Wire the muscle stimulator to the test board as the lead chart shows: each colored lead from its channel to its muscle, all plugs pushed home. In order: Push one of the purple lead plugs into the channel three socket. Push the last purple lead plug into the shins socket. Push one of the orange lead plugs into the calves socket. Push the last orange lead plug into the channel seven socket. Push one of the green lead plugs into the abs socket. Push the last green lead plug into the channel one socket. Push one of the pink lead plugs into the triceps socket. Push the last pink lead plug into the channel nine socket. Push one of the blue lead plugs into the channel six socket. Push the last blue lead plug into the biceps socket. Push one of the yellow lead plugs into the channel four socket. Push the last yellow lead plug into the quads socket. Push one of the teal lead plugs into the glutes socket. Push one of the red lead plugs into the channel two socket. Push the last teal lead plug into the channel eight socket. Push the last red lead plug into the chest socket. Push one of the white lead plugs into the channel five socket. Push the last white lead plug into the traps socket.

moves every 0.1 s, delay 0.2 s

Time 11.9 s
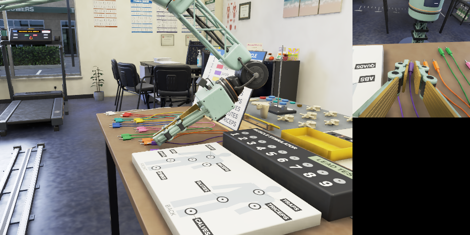C514 R489567473419558493491500600012e464444478

R517465494506495485500
R520468494507495483500
R523471492507495482500
R525475491507494481500
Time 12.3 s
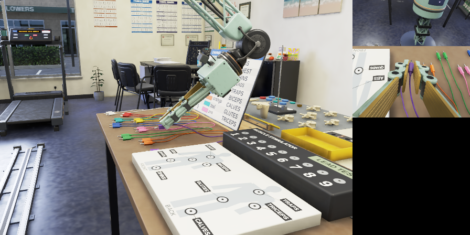C514 R496553471430571493485495599012e458422477

R527480490507494481500
R527484490507495481500
R528487490508495481500
R528490489508494481500
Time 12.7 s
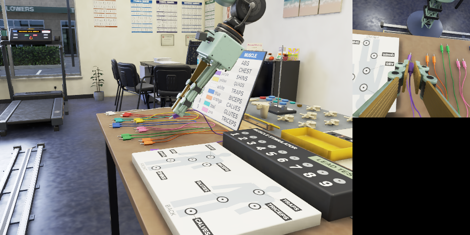C514 R506544467449586496475489596012e449404473

R528493488507494481500
R527495488507495481500
R528495489508495480500
R528497488508495480500
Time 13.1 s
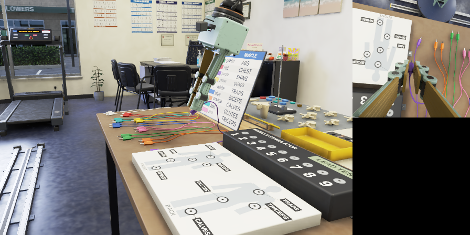C514 R517540462472596503464487592012e442392467

R527498488508495480500
R527499487508495481500
R527498487508494481500
R527500487508494481500
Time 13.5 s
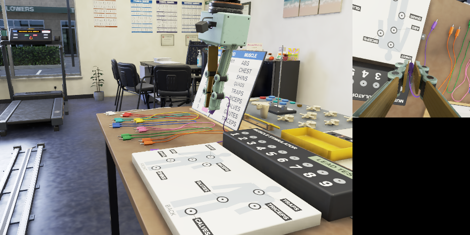C514 R529539458496599512454488588012e437385459

R527502487508495480500
R527502486508495480500
R527504486508495481500
R526507486508495482500
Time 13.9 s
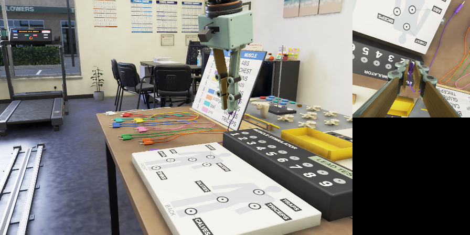C514 R540539453519595523444492582012e434384451

R527510487508496483500
R527514487507496485500
R522519491505498489500
R515522495
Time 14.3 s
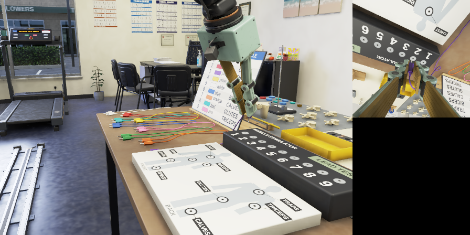C514 R551542447538586533437498577012e436390441

R508520499
R503515500
R500508501500500499500
hold
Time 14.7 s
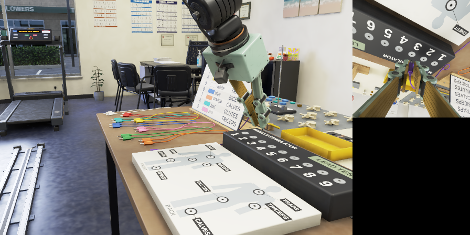C514 R556550445543582537436500576012e440397438

hold
hold
R500503500
R501507501
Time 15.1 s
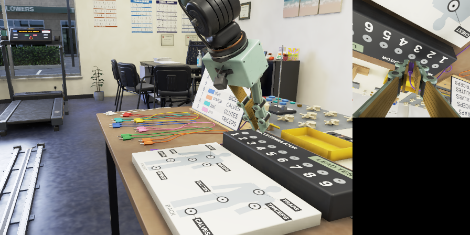C514 R556551445544582537435500576012e440397438

R501508501
R500508500
R500506500
R500505500
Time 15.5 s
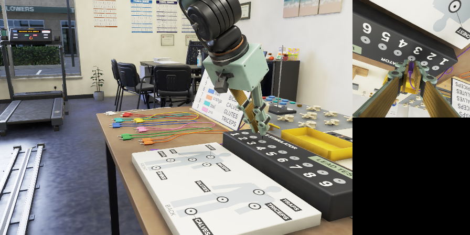C514 R556554445543582537435500576012e441399438

R500505500
R499504500
hold
R500502500
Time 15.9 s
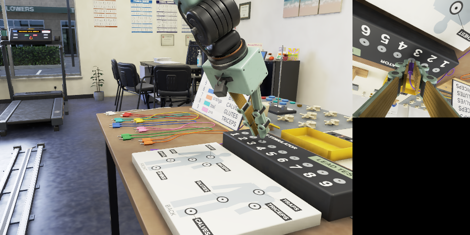C514 R557556445544582537436500576012e442401437

hold
hold
R499504500
R499507500
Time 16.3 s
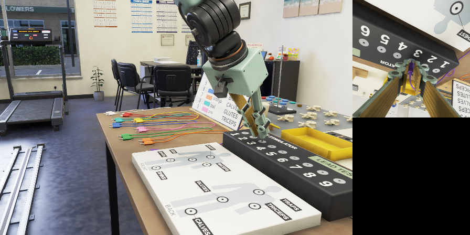C514 R557556445544582537435500576012e442401437

R499510500
R499510500
R499511500
R499511500
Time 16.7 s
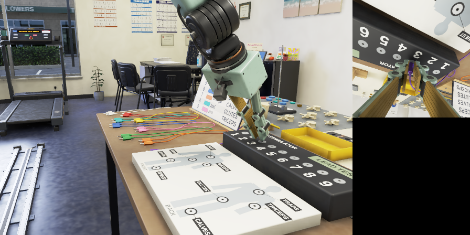C514 R556557445545581537435500576012e442402437

hold
R499507500
hold
hold
R500503500
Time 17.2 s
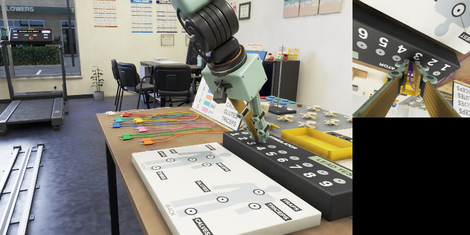C514 R557558445545581538435500576012e443403436

R500499500
R500498500
hold
hold
R500499500500500500510
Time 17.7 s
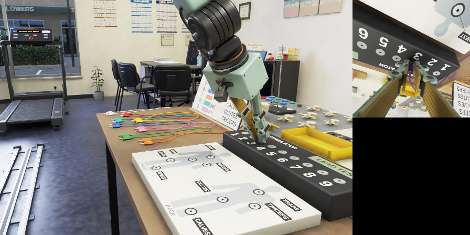C514 R557558445543582537435500576012e443402437

R500499500500500500508
hold
hold
R498497498
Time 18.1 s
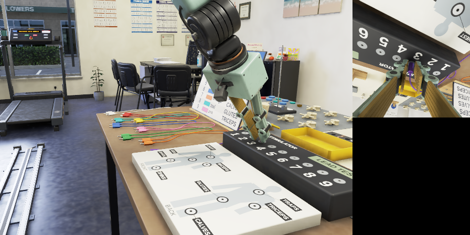C514 R557558445544582537436500576021e443402437

R495491496
R490481492
R485471487
R481465484
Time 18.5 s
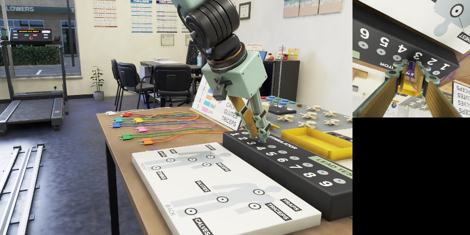C514 R555556444544582537436500576021e440399436

R479465484
R478471489
R475480494500499502500
R473489501499500505500
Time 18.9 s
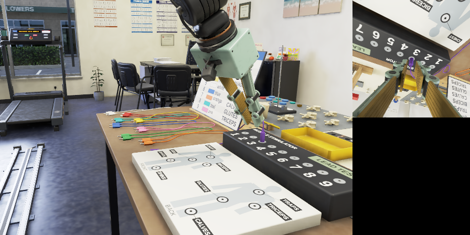C514 R549543439545582536436501577021e434389434

R474495506496501509500
R475499510494502513500
R476502511492502516500
R476504511490503518500
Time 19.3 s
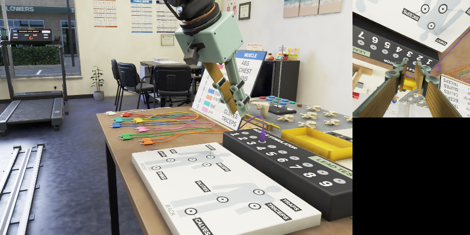C514 R537537438540586533437499578021e426378438

R477506512489503519500
R478507513489503519500
R479508512489503519500
R479509513489504519500
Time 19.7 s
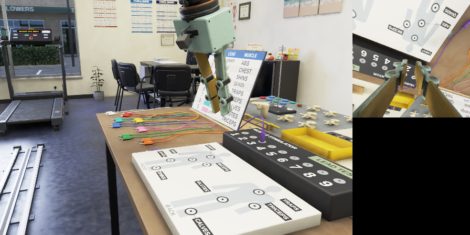C514 R527539443521596521441495581021e428376448

R480510513489504518500
R480511513489503518500
R479511513489503518500
R479511513489504519500
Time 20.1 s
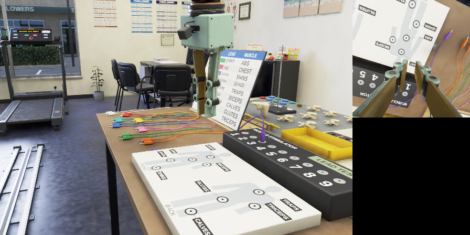C514 R518542448498600508447493585021e433381458

R479513513489504519500
R480512513490503518500
R480512513490503518500
R480513513490503518503
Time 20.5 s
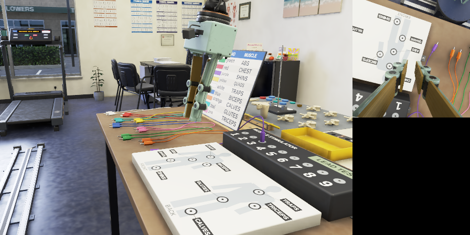C514 R510546453474596495454492588021e442391467

R480515513489504519500
R479515512489504519500
R480516512490503518500
R479516512490503518500
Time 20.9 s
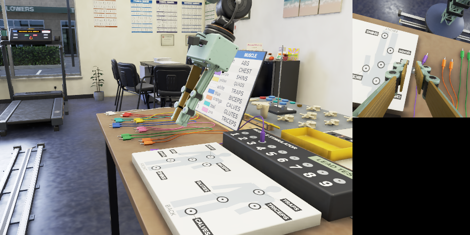C514 R501551458452586485460494592023e451407475

R480516512490503518500
R481519511490503517500
R482520510492503514500
R485519508495502510500
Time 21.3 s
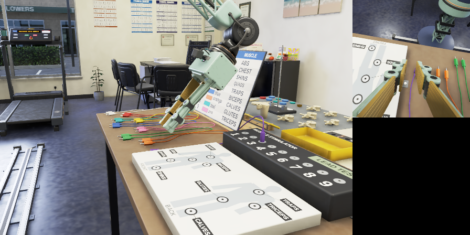C514 R493557463433570477465498594024e459426482

R490514505497501506500
R494508502
R497504501
hold
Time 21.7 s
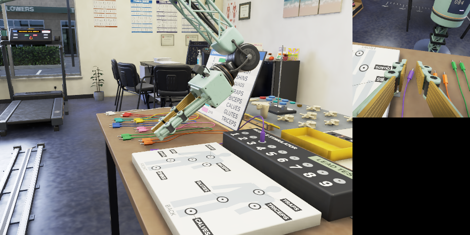C514 R488564466425560474468500595024e462436484

hold
hold
R501506499500500501497
R501513499500501502500
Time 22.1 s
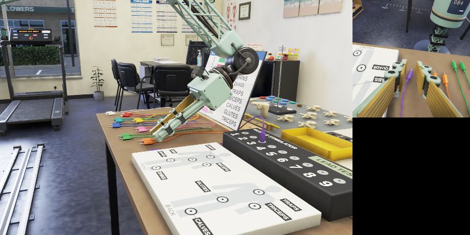C514 R488564466424560474468500595024e462437485

R501520500499501502500
R500522500499501502500
R499519501
R500513500
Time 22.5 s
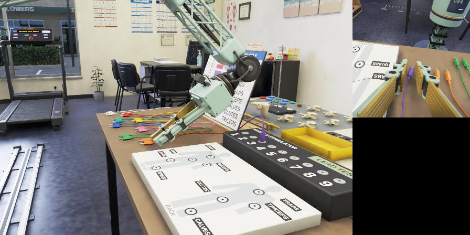C514 R488571466422558475469500595021e464445484

R500505500
hold
hold
R500500500500500500479
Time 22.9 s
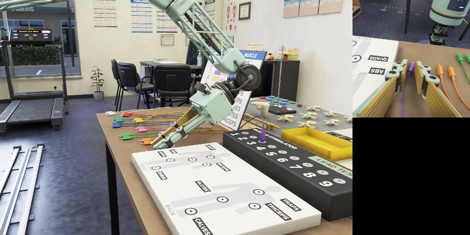C514 R488575466422557475469500595021e465449484

hold
hold
hold
hold
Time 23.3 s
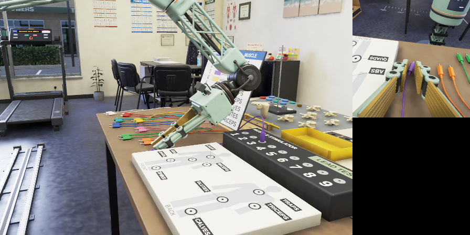C514 R488575466422557475469500595014e465449484

hold
hold
hold
R499499503
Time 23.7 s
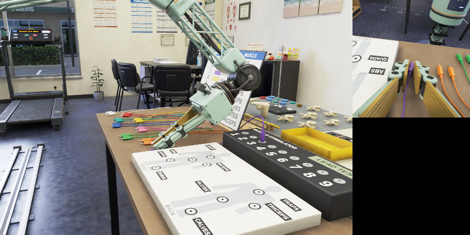C514 R488575466422557475469500595013e465449484

R498499505
R497500507
R498501506500500500510
R499500504500500500507
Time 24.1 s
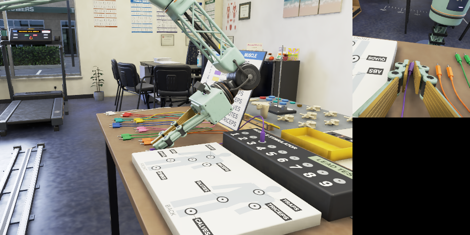C514 R487574468422557475469500595013e465448485

hold
hold
hold
R499501500500505500500
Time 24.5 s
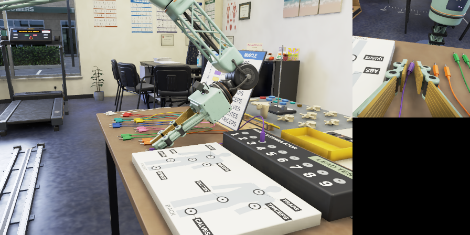C514 R487574469422557474469500595020e464448486

R499501499500509500500
R499500497500512500500
R499500498501512500500
R500500499501508500500
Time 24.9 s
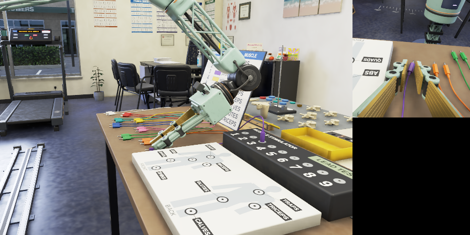C514 R487575469420557482478500598020e465449482

hold
hold
hold
R500500500500500500480
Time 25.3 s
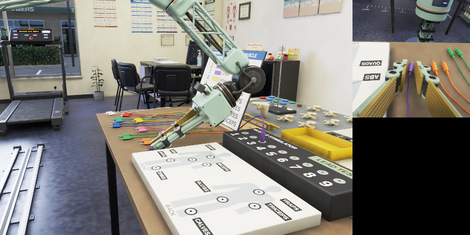C514 R487575468419558488485500599020e465450478

hold
hold
hold
hold
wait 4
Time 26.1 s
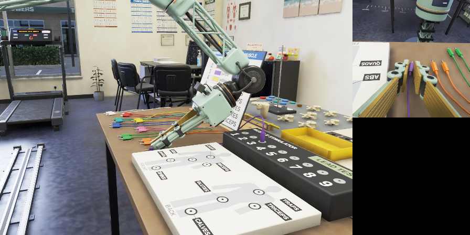C514 R487575468419558488485500599013e465450478

hold
R500494498
R500487496
R501481494
R502479493500500499500
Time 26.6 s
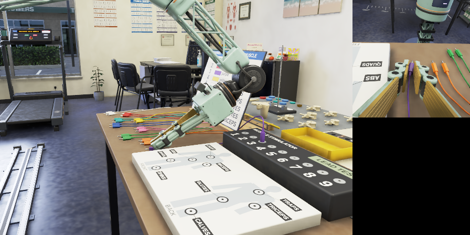C514 R487572468419557488485500599013e465448478

R502479492502498497500
R501479492504497493500
R500480491506495489500
R500480489508494485500
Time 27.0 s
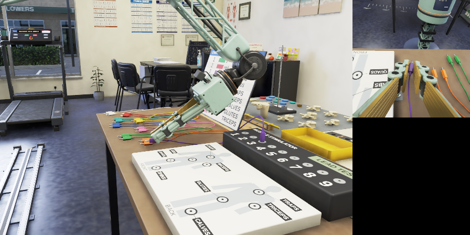C514 R487564465422562488483498599013e462436476

R500480487509494483500
R500480486509494482500
R500482485509494483500
R500484484509494483500
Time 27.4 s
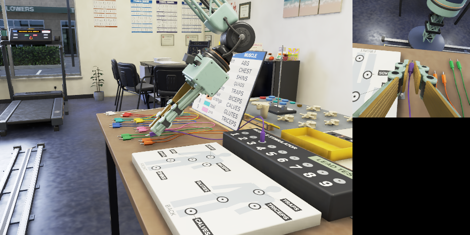C514 R487556459438578490473491596013e453410472

R499486483509494483500
R499488482509494483500
R499490481509494483500
R499492481510494484500
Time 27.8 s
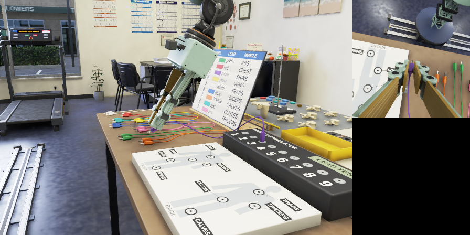C514 R486551453458591496462486591013e440389464

R499493480510494484500
R499494480509494484500
R498495480509494484500
R498496479509494483500
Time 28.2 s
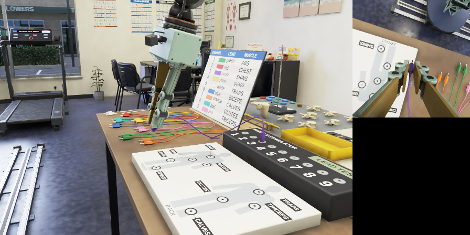C514 R486548446477597505452484586013e431378457

R498498478510494483500
R498499479510494484500
R498500480509494485500
R499501481508494486500
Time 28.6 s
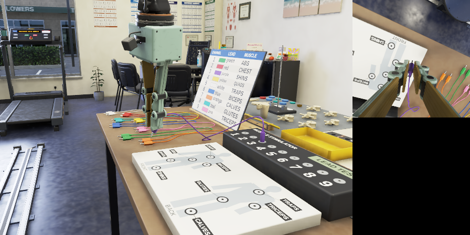C514 R485547436501598517439487578013e419368442

R498502482508495487500
R499504483508495487500
R499504483508495487500
R500505482508495486500
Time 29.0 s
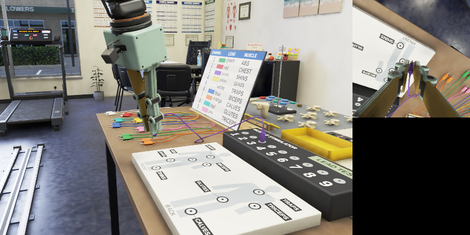C514 R484548429517594528431491572013e414367430

R499507483509495486500
R500510483509495487500
R501512484508496488500
R502515488505497492500
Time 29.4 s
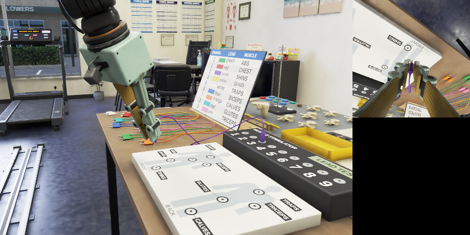C514 R484551421531586539425497566013e411373415

R501517493
R501516498501500499500
R501513500
R500507500
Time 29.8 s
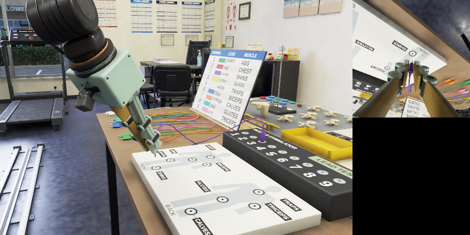C514 R484557418536582545423499564013e413381406

R500503501
hold
R500500500499500500500
hold
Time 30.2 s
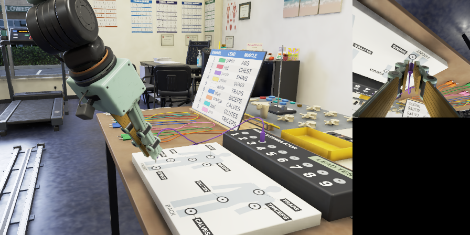C514 R484559418537582545423500564013e414382406

R500500500
hold
R500500501499500498500
R499500501497500495500
hold
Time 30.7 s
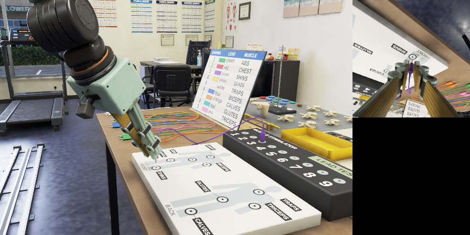C514 R484559418537582544423500564013e414381406

R498500500498501498500
R500500500500500500500
hold
R500500500
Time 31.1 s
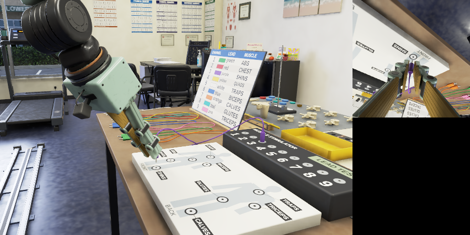C514 R484559418541582541424506564013e413380407

hold
R500502500
R500506501
R500508501
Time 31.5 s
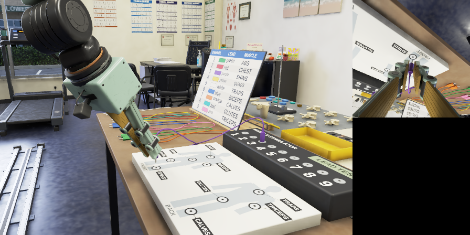C514 R484559418540581542423506564013e414381407

R500507500
R500506500
R500505500
R500505500
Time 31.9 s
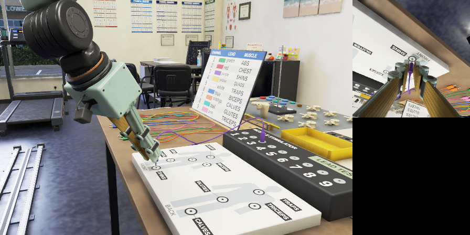C514 R484562418540581542423505564013e415383406

R500504500
R500503500
R500502500
hold
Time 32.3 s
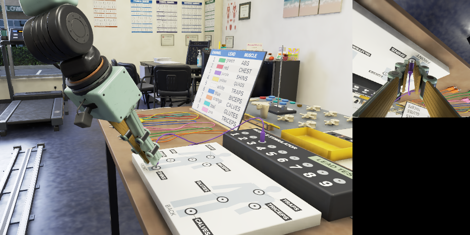C514 R484564418541581542423505564013e416384405

hold
R500505500499500500500
R500507500
R500508500
R500507499
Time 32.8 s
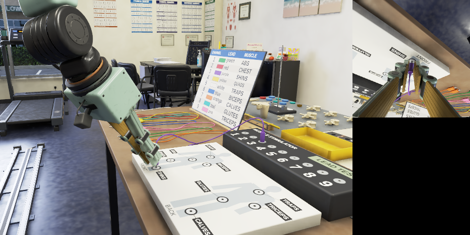C514 R484565418541581542423506564013e416385405

R500508499
R500509499
hold
hold
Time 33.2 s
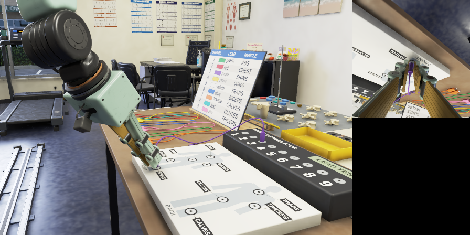C514 R484566418541581542423506564013e417387404

R500502500
R500501500499500501510
R500500500499500501508
hold
